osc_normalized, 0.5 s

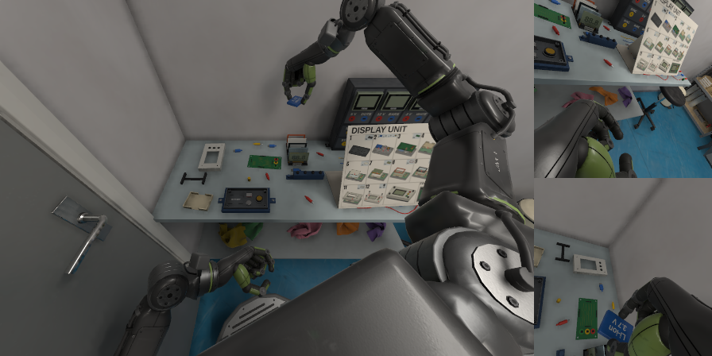R 521 -327 352, 0 0 -100, 86 50 0, 18, tips 15 24 124, 15 68 125, 6 45 64, -10 42 58, -22 41 52. L 174 -87 115, -68 -61 -40, -72 63 27, 10, tips 17 -29 106, 18 -65 108, 6 -43 74, -10 -40 66, -21 -39 60. Base. Head -25 49. Camera 92 -35 596, 59 -27 -76, -42 -91 0

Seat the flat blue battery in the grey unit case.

[-0.100, 0.234, -0.303, 0.001, 0.003, -0.236, 0.96, 0.000, 0.000, 0.000, 0.000, 0.000, 0.000, 0.000, 0.000, 0.000, 0.000, 0.000, 0.000, 0.000, 0.000, 0.000, 0.000, 0.000, 0.000, 0.000, 0.000, 0.000, 0.79, 0.000, 0.000, 0.000, 0.000, 0.000, 0.000, 0.000, 0.000, 0.000, 0.000, 0.000, 0.000, 0.000, 0.000, 0.000, 0.000, 0.000, 0.000, 0.000, 0.000]
